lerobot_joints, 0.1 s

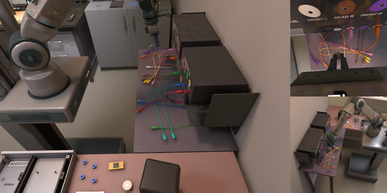R joints -28 42 19 97 -35 38 -113, 511 364 945, 21 1 -98, 3 -100 -1, 11. Torso joints 580. Base. Camera 476 -540 1427, -4 71 -70, 100 1 -4
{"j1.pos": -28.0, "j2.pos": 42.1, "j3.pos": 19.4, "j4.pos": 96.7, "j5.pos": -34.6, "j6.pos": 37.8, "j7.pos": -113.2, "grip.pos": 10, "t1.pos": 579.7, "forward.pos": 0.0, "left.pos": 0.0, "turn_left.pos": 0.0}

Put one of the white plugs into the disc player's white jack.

{"j1.pos": -27.2, "j2.pos": 43.2, "j3.pos": 19.6, "j4.pos": 95.0, "j5.pos": -34.5, "j6.pos": 38.3, "j7.pos": -114.3, "grip.pos": 0, "t1.pos": 579.7, "forward.pos": 0.2, "left.pos": 0.0, "turn_left.pos": 0.0}
